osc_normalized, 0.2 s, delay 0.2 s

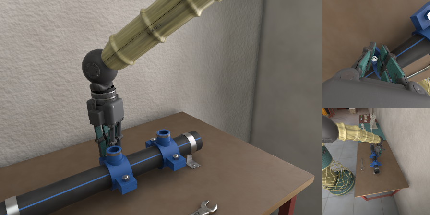R 847 8 95, 0 1 -100, -83 -56 -1, 16. Camera 250 182 453, 80 -46 -37, -51 -86 -4

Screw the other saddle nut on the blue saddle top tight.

[-0.008, -0.006, 0.000, 0.005, -0.005, -0.114, 0.84]
